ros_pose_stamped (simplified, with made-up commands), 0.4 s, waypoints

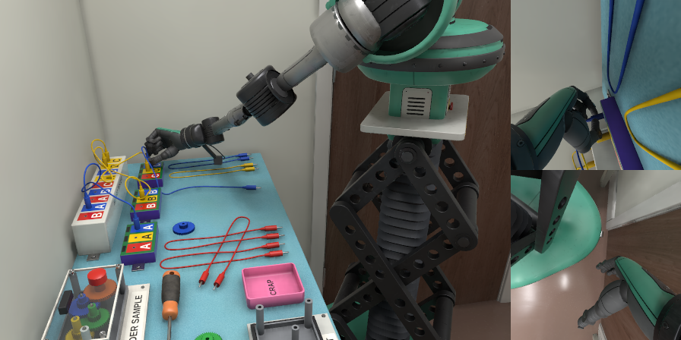R -21 -270 450, -68 -6 -73, 73 -6 -68, 96, tips 15 -12 123, 21 106 124, 4 106 125, -13 107 122, -28 104 102. L 672 96 841, 54 72 -43, -81 58 -5, 0, tips 15 -35 106, 19 -55 109, 7 -46 63, -10 -43 55, -22 -42 50. Base. Camera -104 953 1319, 40 -81 -42, -90 -43 -3
right_pose: {position: {x: -0.0215, y: -0.2704, z: 0.4498}, orientation: {x: -0.670, y: -0.646, z: 0.284, w: 0.232}}
right_gripper: {position: 0.0960}
right_thumb: {thumb_x: 0.0150, thumb_y: -0.0121, thumb_z: 0.1231}
right_index: {index_x: 0.0211, index_y: 0.1057, index_z: 0.1242}
right_middle: {middle_x: 0.0040, middle_y: 0.1064, middle_z: 0.1253}
right_ring: {ring_x: -0.0125, ring_y: 0.1067, ring_z: 0.1216}
right_little: {little_x: -0.0282, little_y: 0.1044, little_z: 0.1022}
left_pose: {position: {x: 0.6720, y: 0.0961, z: 0.8408}, orientation: {x: -0.399, y: 0.745, z: 0.224, w: 0.485}}
left_gripper: {position: 0.0000}
left_thumb: {thumb_x: 0.0148, thumb_y: -0.0354, thumb_z: 0.1058}
left_index: {index_x: 0.0188, index_y: -0.0552, index_z: 0.1088}
left_middle: {middle_x: 0.0068, middle_y: -0.0456, middle_z: 0.0629}
left_ring: {ring_x: -0.0098, ring_y: -0.0432, ring_z: 0.0555}
left_little: {little_x: -0.0223, little_y: -0.0418, little_z: 0.0502}
base: {forward: 0.0000, left: 0.0000, turn_left: 0.000}

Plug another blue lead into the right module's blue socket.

right_pose: {position: {x: -0.0215, y: -0.2706, z: 0.4500}, orientation: {x: -0.670, y: -0.646, z: 0.284, w: 0.232}}
right_thumb: {thumb_x: 0.0149, thumb_y: -0.0120, thumb_z: 0.1231}
right_index: {index_x: 0.0211, index_y: 0.1056, index_z: 0.1243}
right_middle: {middle_x: 0.0039, middle_y: 0.1063, middle_z: 0.1253}
right_ring: {ring_x: -0.0126, ring_y: 0.1067, ring_z: 0.1216}
left_pose: {position: {x: 0.6684, y: 0.0902, z: 0.8448}, orientation: {x: -0.400, y: 0.747, z: 0.223, w: 0.482}}
left_gripper: {position: 0.0020}
left_thumb: {thumb_x: 0.0149, thumb_y: -0.0333, thumb_z: 0.1059}
left_index: {index_x: 0.0191, index_y: -0.0564, index_z: 0.1089}
left_middle: {middle_x: 0.0068, middle_y: -0.0446, middle_z: 0.0633}
left_ring: {ring_x: -0.0100, ring_y: -0.0435, ring_z: 0.0561}
left_little: {little_x: -0.0220, little_y: -0.0418, little_z: 0.0506}
